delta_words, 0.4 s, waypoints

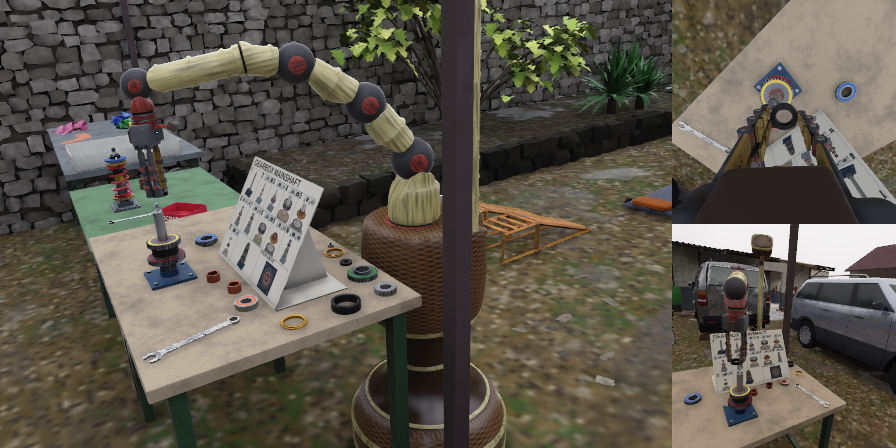R -522 404 1474, 1 100 1, 14 -1 99, 43. Base. Camera 670, -3 35 94, 100 7 0

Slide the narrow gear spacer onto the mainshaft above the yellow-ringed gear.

R left 9 down 8 near 18 tipaway 0 close 9 B500500500
